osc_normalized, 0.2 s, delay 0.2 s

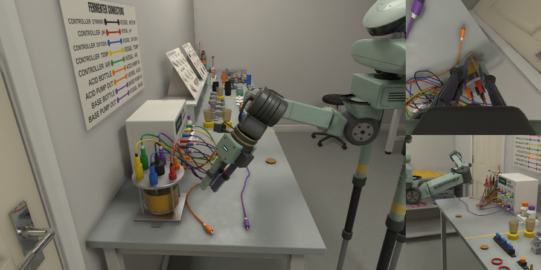R 739 358 147, 55 -5 -83, 59 73 34, 24. Base. Camera 692 969 528, 9 -92 -37, -100 -8 -4

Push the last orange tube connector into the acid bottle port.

[0.011, 0.013, -0.166, 0.096, 0.287, -0.065, 0.60, 0.000, 0.000, 0.000]
